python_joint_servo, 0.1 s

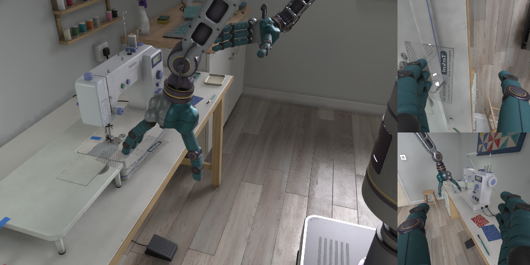R joints 53 53 13 83 52 78 -54, 710 -368 1009, 41 90 -12, 91 -41 2, 202, tips 0 -119 232, 37 116 235, 0 116 235, -37 116 235. L joints -13 55 -25 94 8 19 -14, 801 214 822, 24 -2 -97, -97 8 -24, 202, tips 0 120 232, 37 -117 235, 0 -116 235, -37 -116 234. Torso joints 118. Camera 408 1013 1472, 28 -80 -53, -95 -33 0
right.servo_j([0.925, 0.934, 0.232, 1.442, 0.910, 1.360, -0.938])
right.gripper.move(0.202)
right.move_thumb(0.000, -0.119, 0.232)
right.move_index(0.037, 0.116, 0.235)
right.move_middle(0.000, 0.116, 0.235)
right.move_ring(-0.037, 0.116, 0.235)
left.servo_j([-0.221, 0.967, -0.441, 1.637, 0.136, 0.334, -0.241])
left.gripper.move(0.202)
left.move_thumb(0.000, 0.120, 0.232)
left.move_index(0.037, -0.117, 0.235)
left.move_middle(0.000, -0.116, 0.235)
left.move_ring(-0.037, -0.116, 0.234)
torso.move(0.118)

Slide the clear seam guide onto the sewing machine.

right.servo_j([0.925, 0.934, 0.232, 1.441, 0.910, 1.361, -0.937])
left.servo_j([-0.262, 0.995, -0.468, 1.613, 0.146, 0.370, -0.171])
left.move_index(0.037, -0.115, 0.235)
left.move_middle(0.000, -0.115, 0.235)
left.move_ring(-0.037, -0.115, 0.236)
